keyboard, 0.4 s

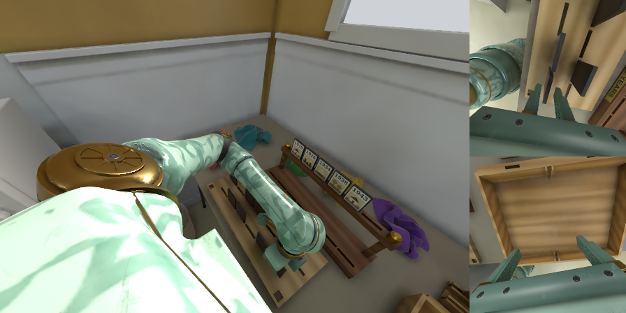R 450 424 -186, 1 100 0, 61 0 -79, 110. L 129 543 141, -1 100 0, 85 1 52, 26. Base. Camera 1406, 0 68 73, 100 0 0

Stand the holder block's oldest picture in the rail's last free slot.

L> f12 x21
